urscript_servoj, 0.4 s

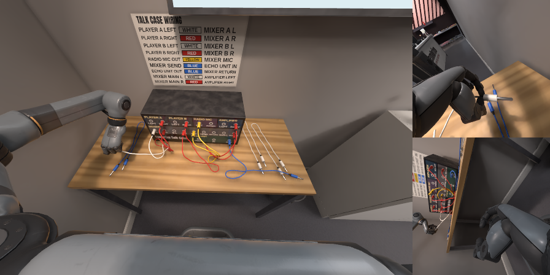R joints -53 24 -25 74 -28 68 129, 87 -146 736, 21 96 20, 87 -9 -49, 13, tips 17 26 108, 26 67 109, 6 44 75, -13 41 67. L joints 55 74 -71 76 -93 108 16, 452 426 915, 4 24 -97, 100 -4 3, 0, tips 16 -35 108, 24 -50 110, 6 -45 63, -14 -43 56. Torso joints 693. Base. Head 2 52. Camera 125 3 1440, 61 2 -79, 3 -100 0
servoj([-0.9256, 0.4118, -0.4361, 1.2902, -0.4924, 1.1787, 2.2443]) # right
rq_move(221) # right
set_thumb([0.017, 0.026, 0.108]) # right
set_index([0.026, 0.067, 0.109]) # right
set_middle([0.006, 0.044, 0.075]) # right
set_ring([-0.013, 0.041, 0.067]) # right
servoj([0.9671, 1.2858, -1.2398, 1.3308, -1.6257, 1.8819, 0.2794]) # left
rq_move(255) # left
set_thumb([0.016, -0.035, 0.108]) # left
set_index([0.024, -0.050, 0.110]) # left
set_middle([0.006, -0.045, 0.063]) # left
set_ring([-0.014, -0.043, 0.056]) # left
set_torso([0.693])
set_base([0.000, 0.000, 0.0000])
set_head([0.0340, 0.9089])

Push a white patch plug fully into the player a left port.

set_thumb([0.018, 0.025, 0.108]) # right
set_index([0.025, 0.066, 0.109]) # right
set_ring([-0.013, 0.041, 0.066]) # right
servoj([1.0364, 1.3726, -1.2466, 1.6162, -1.7445, 1.9162, 0.1076]) # left
set_thumb([0.019, -0.047, 0.102]) # left
set_index([0.023, -0.039, 0.101]) # left
set_middle([0.006, -0.045, 0.064]) # left
set_ring([-0.013, -0.043, 0.056]) # left
set_base([0.000, 0.000, -0.0001])
set_head([0.0320, 0.9089])
